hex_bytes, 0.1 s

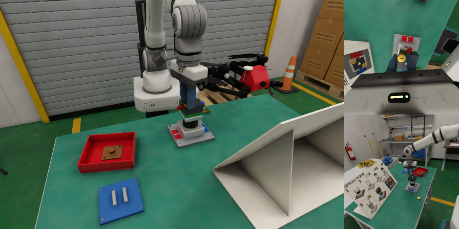R 38 304 520, -1 100 -1, -54 0 84, 23. Camera 445, -1 55 83, 100 3 0

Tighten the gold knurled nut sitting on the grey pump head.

80080080080480AAAEDBB
